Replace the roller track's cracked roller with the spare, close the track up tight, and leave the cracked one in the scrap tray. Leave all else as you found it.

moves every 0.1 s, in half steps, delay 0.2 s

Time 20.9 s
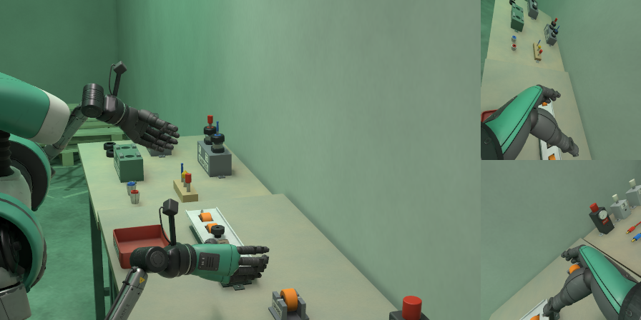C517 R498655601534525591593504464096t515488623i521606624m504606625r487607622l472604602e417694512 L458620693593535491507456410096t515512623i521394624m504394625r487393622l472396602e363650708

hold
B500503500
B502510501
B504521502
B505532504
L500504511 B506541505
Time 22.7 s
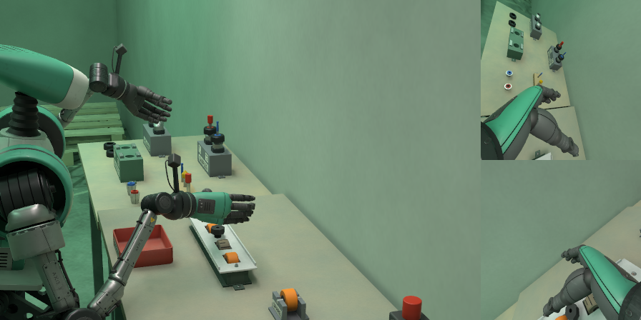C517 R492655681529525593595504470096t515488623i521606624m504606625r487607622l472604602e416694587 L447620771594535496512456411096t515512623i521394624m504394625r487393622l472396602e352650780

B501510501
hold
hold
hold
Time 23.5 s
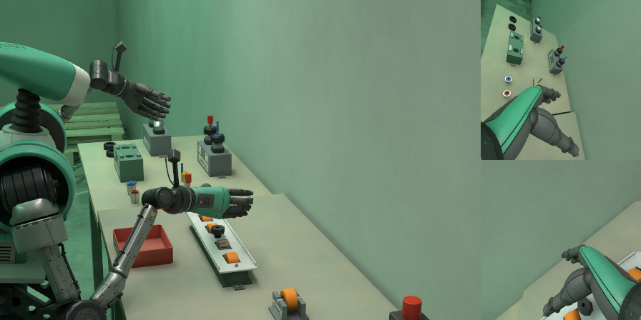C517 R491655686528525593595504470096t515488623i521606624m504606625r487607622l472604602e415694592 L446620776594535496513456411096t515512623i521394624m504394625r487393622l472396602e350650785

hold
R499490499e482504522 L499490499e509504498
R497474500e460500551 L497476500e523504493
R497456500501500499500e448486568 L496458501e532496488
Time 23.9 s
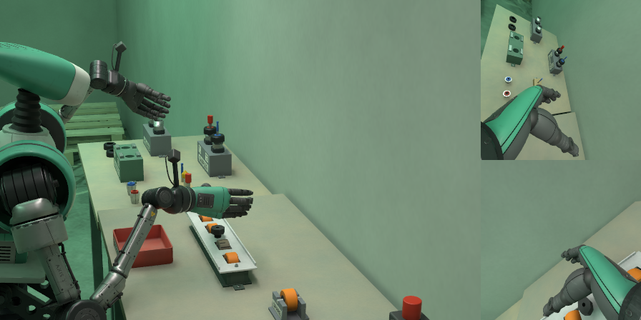C517 R491655686528525593595504470096t515488623i521606624m504606625r487607622l472604602e414695594 L446619776594535496513456411096t515512623i521394624m504394625r487393622l472396602e351650785

R499448501e450472571 L497448500e538488485
R499448501e456464568 L500448497e544486483
R500456500e458462561 L503454497500500500500e547492477
R503468500e458460553 L504466499e546504470
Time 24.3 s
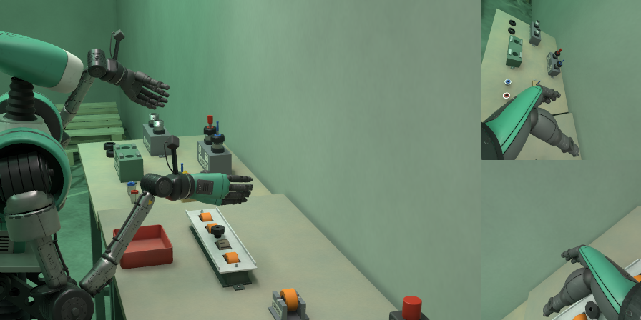C517 R490644686528524593595503470096t515488623i521606624m504606625r487607622l472604602e404690608 L445609776594535496513457411096t515512623i521394624m504394625r487393622l472396602e359648783

R503484500498500501500e456464544 L506482500e542518460
Re468480531 L504498499e535522467
R500502500 Le518514484
hold
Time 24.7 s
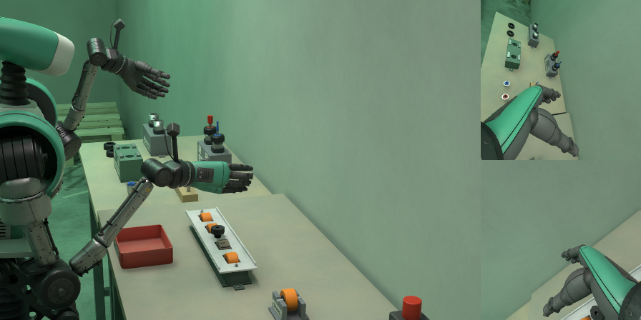C517 R491639686528525593595503470096t515488623i521606624m504606625r487607622l472604602e396683618 L446604776594534496512456411096t515512623i521394624m504394625r487393622l472396602e368650775

L500496500500500500500
hold
E492503
E469511
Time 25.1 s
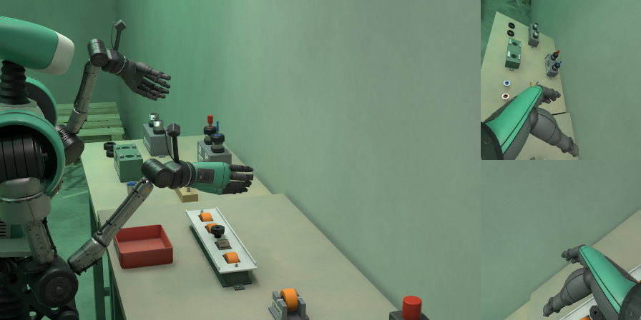C517 R491640686528525593595504470096t515488623i521606624m504606625r487607622l472604602e396683618 L446605776594535496513456411096t515512623i521394624m504394625r487393622l472396602e369651775

E435524
E402536
E380544
E374546
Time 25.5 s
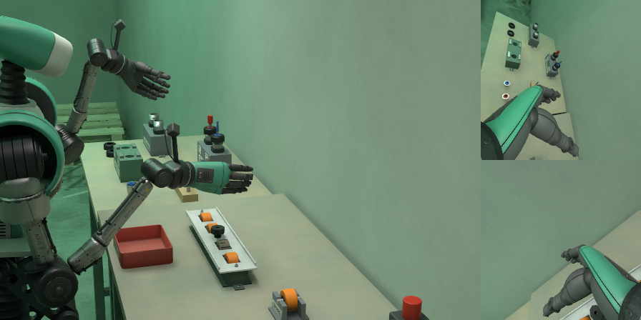C517 R491640686528525593595504470096t515488623i521606624m504606625r487607622l472604602e396683618 L446605776594535496513456411096t515512623i521394624m504394625r487393622l472396602e369651775

E386541
E415531
hold
hold
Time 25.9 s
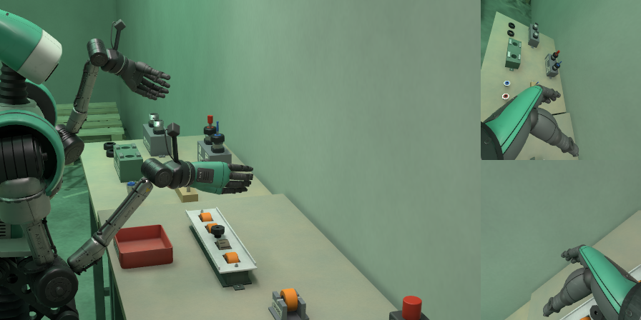C517 R491640686528525593595504470096t515488623i521606624m504606625r487607622l472604602e396683618 L446605776594535496513456411096t515512623i521394624m504394625r487393622l472396602e369651775

hold
hold
hold
hold
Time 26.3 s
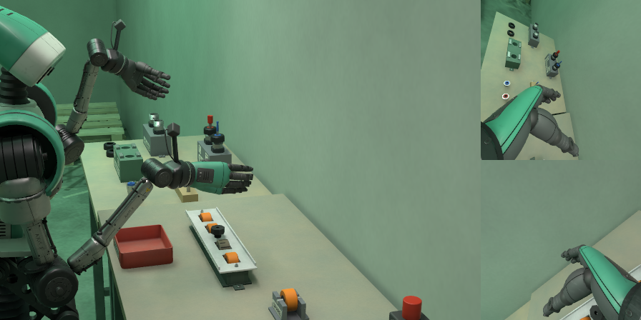C517 R491640686528525593595504470096t515488623i521606624m504606625r487607622l472604602e396683618 L446605776594535496513456411096t515512623i521394624m504394625r487393622l472396602e369651775

hold
L500500500
Ri498500500m500487500r500495501
Ri496500500m500461491r500472499l501485506
Ri495500500m501444468r501440477l505454502
Rm502455454r502442452l507437477
Ri498500500m502478461r505468448l506454454
Rr502494469l504483458
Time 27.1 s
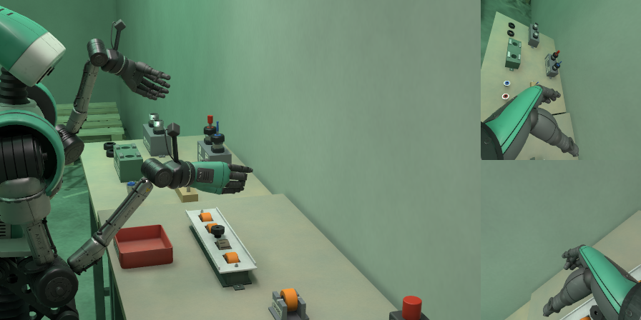C517 R491640686528525593595504470077t515488623i517605624m505555605r485557610l473570608e396683618 L446605776594535496513456411096t515512623i521394624m504394625r487393622l472396602e369651775

Rr500500489l501499481
Rm500500498l500502495
Rr500500498l501500498e507500486
Rr500500499e527498454
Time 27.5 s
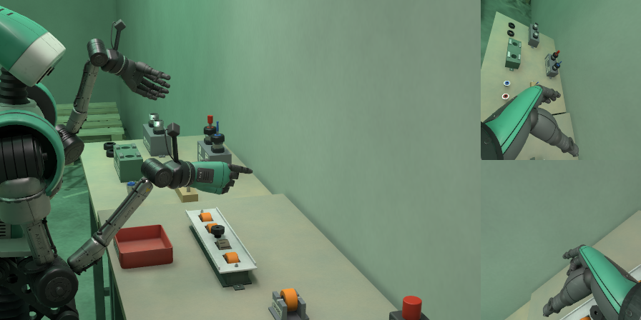C517 R491640686528525593595504470072t515488623i515605624m506543575r490540567l478538562e396683618 L446605776594535496513456411096t515512623i521394624m504394625r487393622l472396602e369651775

Rl500500498e545494425
Re556488414
Re558480414
Re558472418
